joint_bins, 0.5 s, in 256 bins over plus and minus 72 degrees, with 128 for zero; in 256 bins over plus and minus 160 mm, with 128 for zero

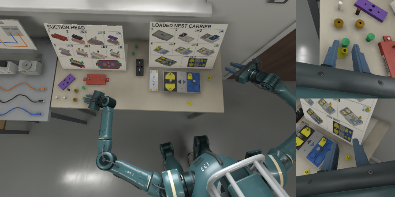R joints 96 65 -83 108 -97 50 17, 566 -231 215, 69 40 -61, 51 -86 0, 30. L joints 75 60 -87 71 -151 70 91, 589 597 36, 38 73 -57, 88 -47 0, 28. Torso joints 266. Base. Camera 291 276 1095, 21 -4 -98, -20 -98 0

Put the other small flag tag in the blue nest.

128 128 128 128 128 128 128 69 126 126 128 124 127 125 129 66 128 128 128 128
